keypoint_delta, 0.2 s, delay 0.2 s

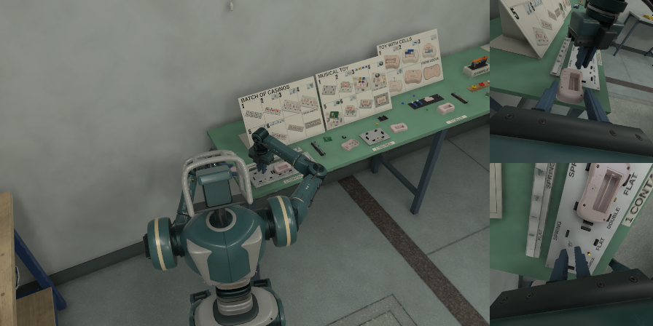R 2 1382 1419, 0 100 0, 81 0 -58, 14. L -132 1344 1387, 80 47 38, 43 0 -90, 49. Base. Camera 2242, -4 68 73, 100 6 0

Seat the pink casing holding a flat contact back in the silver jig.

R500509501499500497499500496 L500500500497500505503500495
